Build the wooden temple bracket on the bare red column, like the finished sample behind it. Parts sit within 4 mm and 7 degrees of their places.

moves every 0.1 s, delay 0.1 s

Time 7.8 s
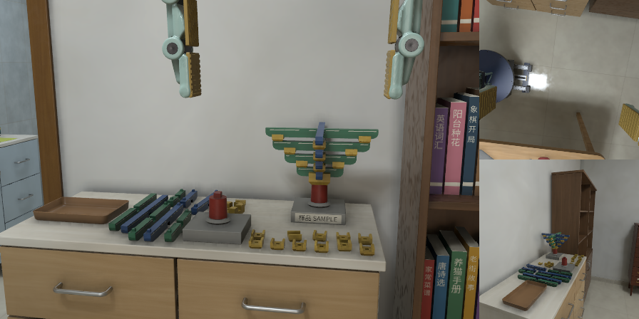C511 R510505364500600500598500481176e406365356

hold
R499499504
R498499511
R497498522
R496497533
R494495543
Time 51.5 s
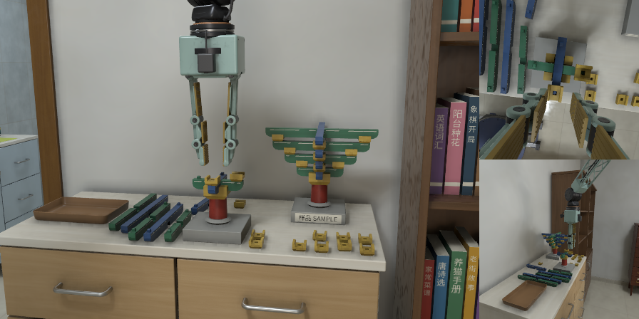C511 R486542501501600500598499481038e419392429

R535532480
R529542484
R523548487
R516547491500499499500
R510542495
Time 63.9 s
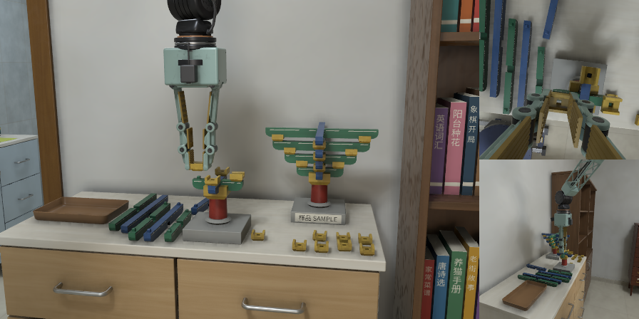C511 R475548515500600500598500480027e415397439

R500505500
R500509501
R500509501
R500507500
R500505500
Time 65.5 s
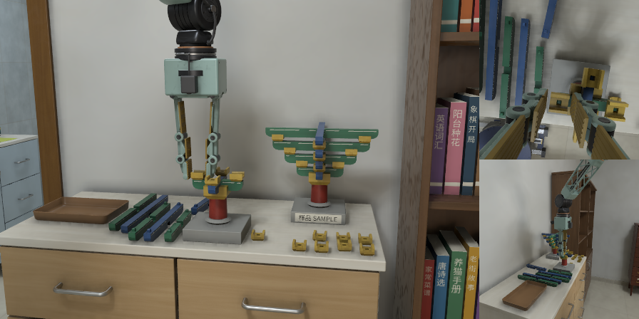C511 R475554516500600500598500480038e416399441

R500492500
R500485500
R498475502
R496468506
R489464514500499500500
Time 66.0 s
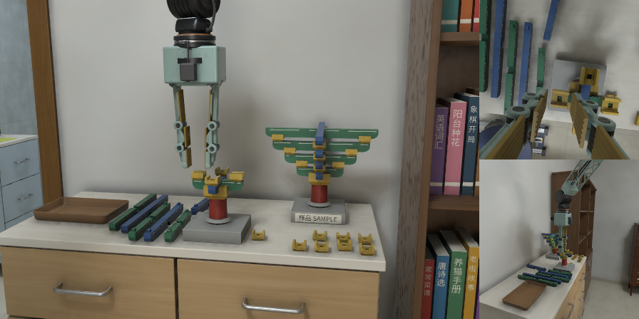C511 R474545516500600500598500480038e414396438

R484470521500498500484
R481498523
R483528521
R489547516500499501500
R493549510500498500500
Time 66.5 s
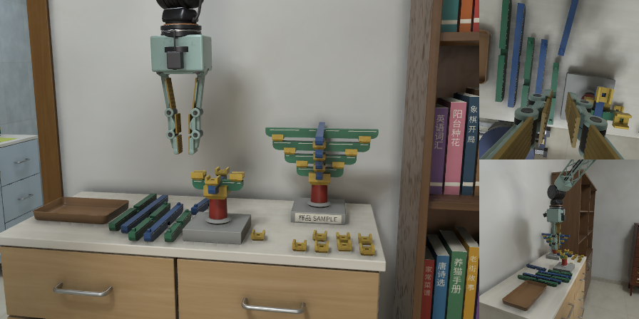C511 R466544527500600500598500482022e409396442

R496549505
R497550503501499500500
R499544501
R500535500501499500500
R500525500
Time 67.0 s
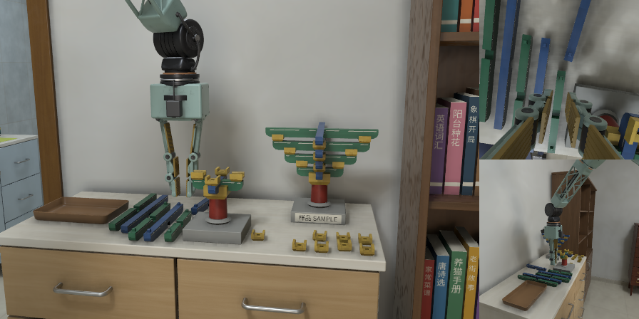C511 R464569529500600499599500485022e414408453

R500516500
R500507500
hold
hold
hold
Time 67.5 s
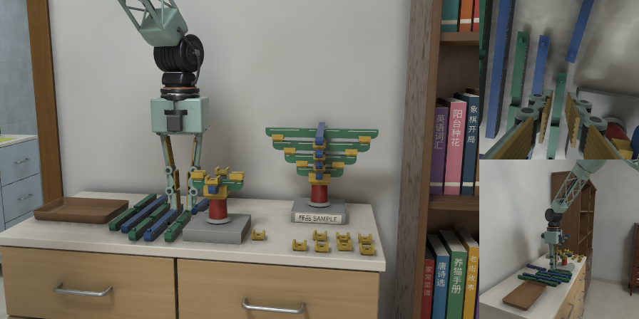C511 R464575529500600500599500485022e416412456

R500507500
R500513500501499500500
R500516500
R500514500
R500510500
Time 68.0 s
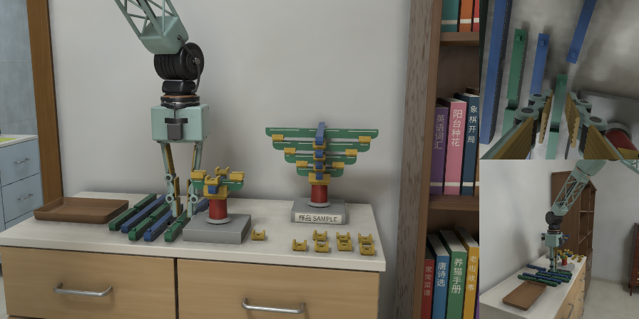C511 R464580529500600500599500486022e417414457

R500506500
hold
hold
hold
R500502499499500500478
hold
